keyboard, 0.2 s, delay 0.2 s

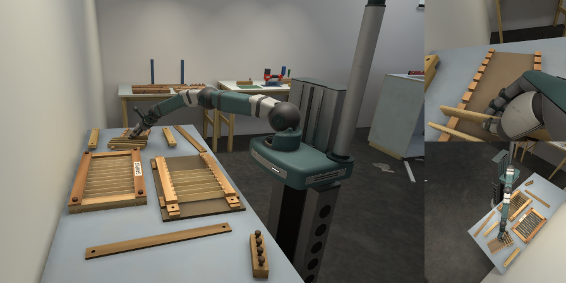R -420 580 1457, -68 70 -22, -1 29 96, 2, tips 16 38 124, 21 54 125, 4 56 125. Base. Camera 617, 2 37 93, 100 -5 0

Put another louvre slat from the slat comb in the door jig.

> d16 r21 s16 k1 x2
